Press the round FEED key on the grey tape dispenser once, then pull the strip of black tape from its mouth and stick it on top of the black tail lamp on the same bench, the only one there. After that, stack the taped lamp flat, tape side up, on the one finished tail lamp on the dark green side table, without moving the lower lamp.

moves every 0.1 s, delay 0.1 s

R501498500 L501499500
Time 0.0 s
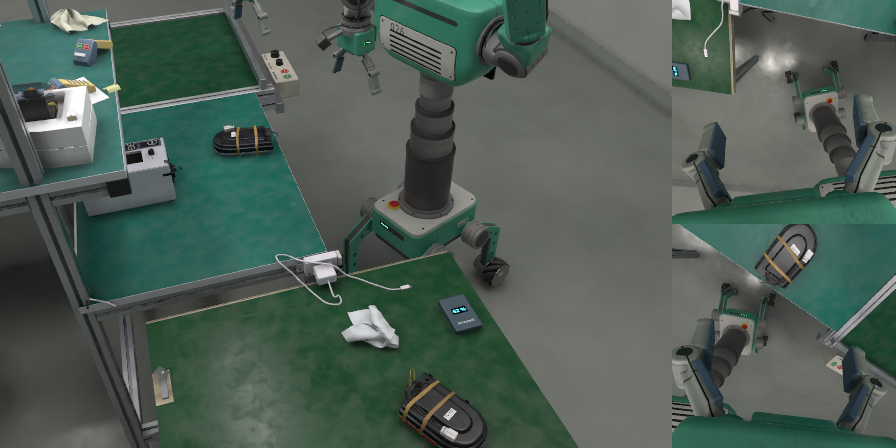C540 R440673665500600500437500577116e452623749 L508671582500600500437500577116e593604589

B502501496
B506504485
R501499500 B512507469
B518511454
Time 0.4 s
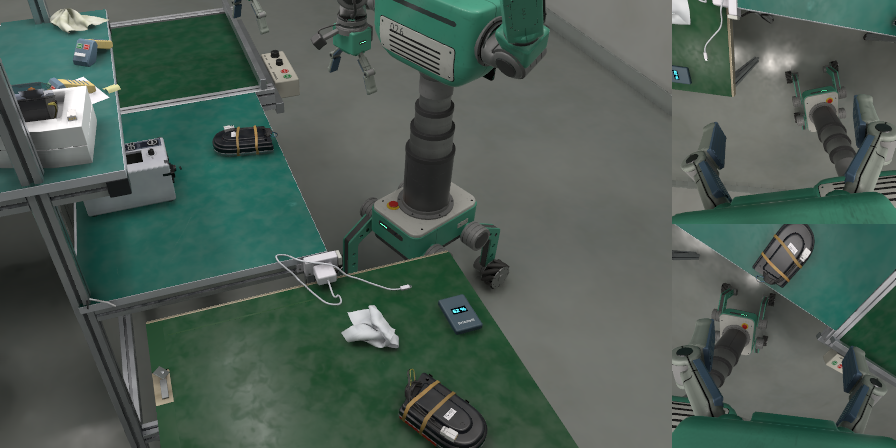C540 R439673668500600500439500579116e453623750 L504671583500600500439500579116e590604588

B523513442
L502499499 B527515432
B529516426
B530517424
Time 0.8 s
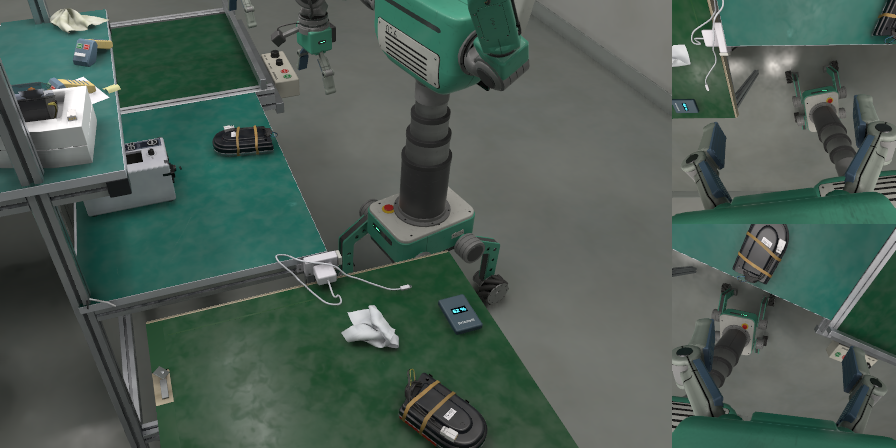C540 R432673680500600500453500588116e459623759 L482671586500600500453500588116e570604577

B529516425
B527515430
B524513439
B520511450
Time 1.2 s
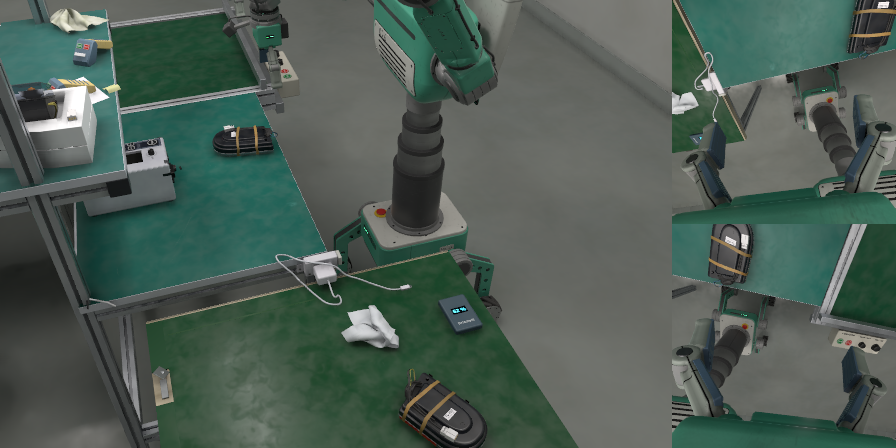C540 R427673697500600500473500596116e470623770 L456671595500600500472500596116e540604568

B514508464
B508505480
hold
hold
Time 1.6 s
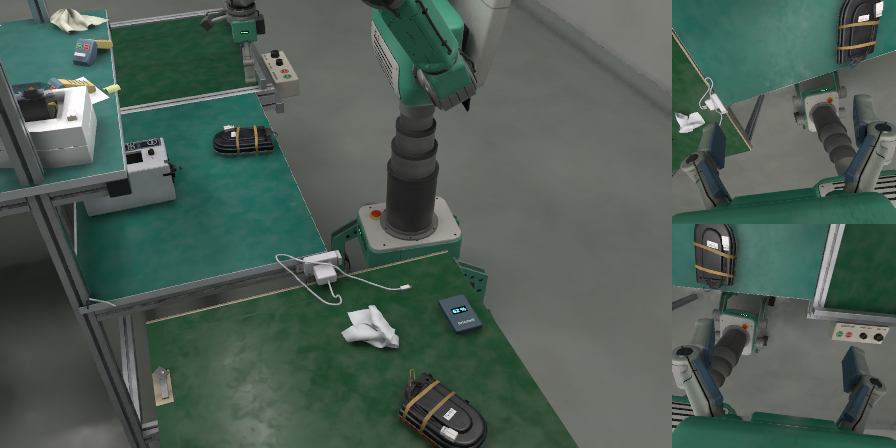C540 R425673705500600500481500598116e476623774 L445671600500600500481500598116e523604566

hold
hold
hold
hold
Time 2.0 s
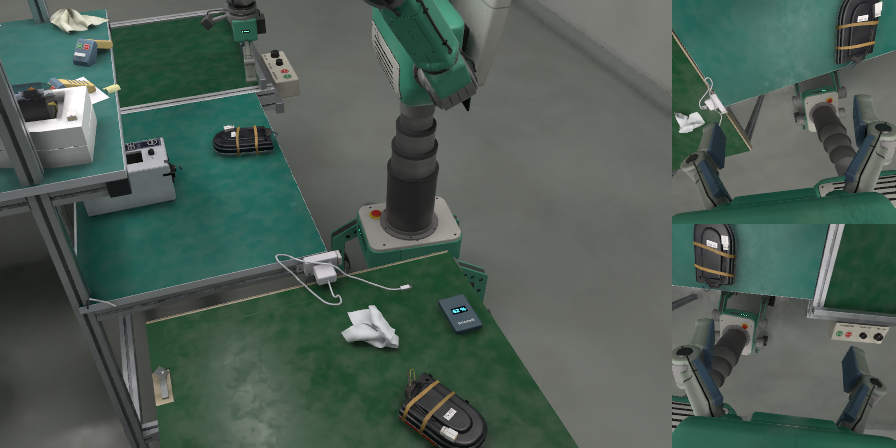C540 R425673705500600500481500598116e476623774 L446671600500600500481500598116e523604566

hold
L494504501500500502460
L484511503499499504460
L472520506498498507460
L462525508497498510500
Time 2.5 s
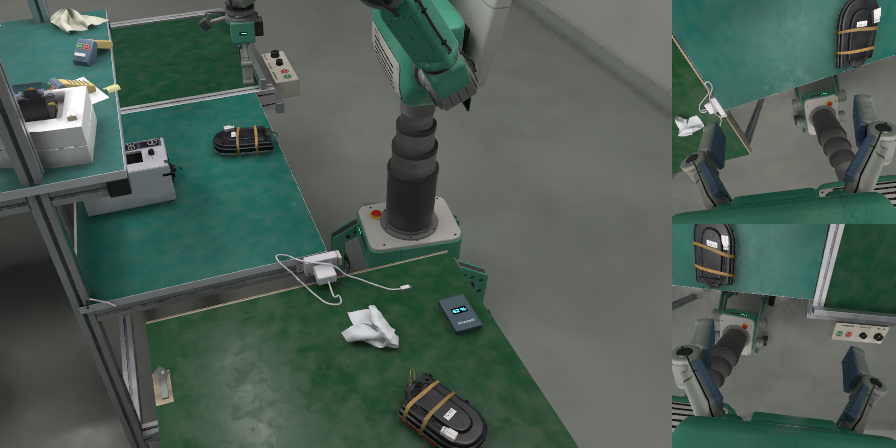C540 R426673705500600500481500598116e476623774 L441674601497600499480500598116e519606569

L455530509497498512460
L452532509497498513460e468517520
L452533509497497514460e468520521
L452533509497497514460e469522524
